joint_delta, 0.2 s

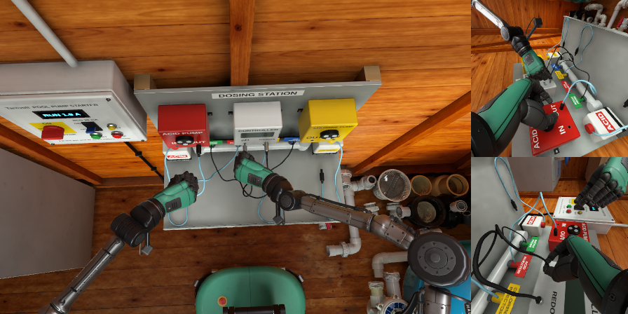R joints 97 21 -129 89 163 20 -115, 587 29 200, 78 2 -62, 5 99 9, 0, tips 14 38 124, 16 56 125, 7 45 65, -10 42 58, -22 41 53. L joints 61 73 -76 113 87 -22 -76, 520 204 258, 77 0 -63, 0 100 0, 11, tips 15 -28 124, 15 -65 126, 6 -44 74, -10 -40 66, -22 -39 60. Torso joints 426. Camera 333 77 1156, 26 -2 -97, -4 -100 1

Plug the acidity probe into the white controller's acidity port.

R493501508480489477504500t501508498i501493498m500500499r500500500l501500500 L500499500499499500500499t500500500i500500500m500500500r500500500l501500500
